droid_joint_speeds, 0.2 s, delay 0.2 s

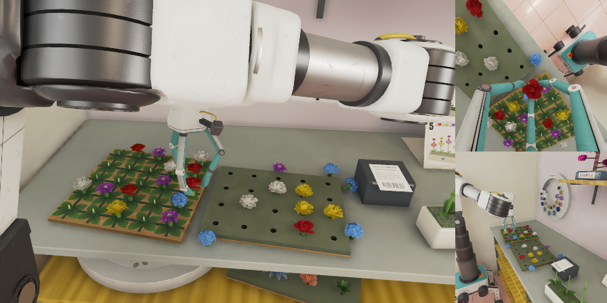R joints 63 61 -83 140 67 -89 -30, 382 -201 132, 0 0 -100, -32 95 -1, 33, tips 0 -23 199, 20 12 199, -20 11 199. Torso joints 410. Base. Camera -249 -329 604, 85 7 -52, 9 -100 1

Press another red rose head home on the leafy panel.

[0.02, -0.50, -0.03, -0.12, -0.02, -0.16, 0.34, 0.81, 0.000, 0.000, 0.000, 0.000, 0.000, 0.000, 0.000, 0.000, 0.000, 0.002, 0.000, 0.000, 0.00]
